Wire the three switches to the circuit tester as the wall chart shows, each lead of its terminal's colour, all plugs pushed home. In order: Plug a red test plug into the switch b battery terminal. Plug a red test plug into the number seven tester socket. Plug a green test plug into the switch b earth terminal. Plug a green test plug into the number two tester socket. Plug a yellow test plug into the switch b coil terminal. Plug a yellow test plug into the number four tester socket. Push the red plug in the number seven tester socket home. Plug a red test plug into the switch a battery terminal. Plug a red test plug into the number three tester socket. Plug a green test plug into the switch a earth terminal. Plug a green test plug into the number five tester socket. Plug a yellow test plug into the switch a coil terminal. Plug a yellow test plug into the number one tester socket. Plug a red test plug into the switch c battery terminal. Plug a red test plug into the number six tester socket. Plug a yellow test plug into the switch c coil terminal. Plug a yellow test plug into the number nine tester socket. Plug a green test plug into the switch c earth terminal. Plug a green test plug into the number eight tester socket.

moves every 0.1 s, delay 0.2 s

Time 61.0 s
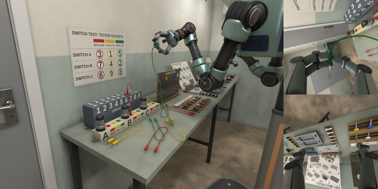C516 R661553582489589543421519441126t500425646i512574647m488574647e710550511 L516495463424527441530595506005t500512630i512490631m488490631e588545462

L514455481485480520500
L518456482482481519500
L521458484480482519500
L521461486479484518500
L518468489480487515500
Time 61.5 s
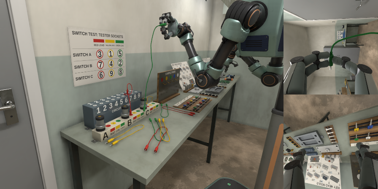C516 R661553582489589543421519441126t500425646i512574647m488574647e710550511 L524473454444487418498599485005t500512630i512490631m488490631e584544463

L516474491482490513500
L513481493486492510500
L510486495489494508500
L505492497494497504500
L502497499
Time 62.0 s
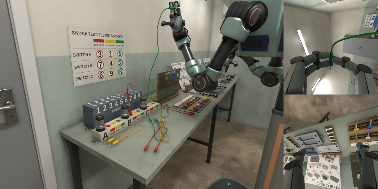C516 R661553582489589543421519441126t500425646i512574647m488574647e710550511 L532459450466452419482588456005t500512630i512490631m488490631e576546450

hold
hold
hold
hold
hold
